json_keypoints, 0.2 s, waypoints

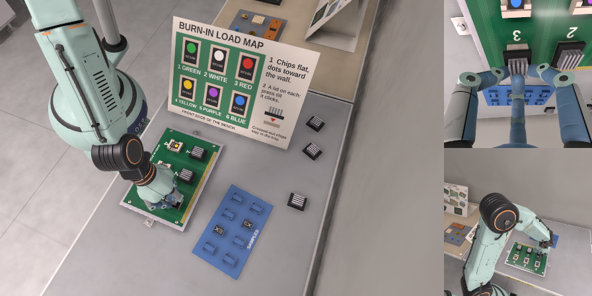R 328 -269 63, 27 2 -96, 57 80 18, 19, tips 0 -21 147, 21 11 148, 8 -4 131. Camera 548 -448 790, -18 44 -88, 95 31 -4
{"arm": {"points": [295.2, -271.3, 178.7, 316.7, -284.4, 59.7, 339.3, -252.9, 66.9], "thumb": [0.0, -21.0, 146.8], "index": [20.7, 10.7, 147.8], "middle": [7.6, -4.5, 130.6]}}

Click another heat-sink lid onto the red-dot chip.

{"arm": {"points": [295.2, -270.9, 168.7, 320.9, -277.1, 51.1, 334.8, -258.1, 55.5], "thumb": [0.0, -16.6, 145.1], "index": [16.7, 5.2, 145.6], "middle": [7.7, -4.6, 130.4]}}
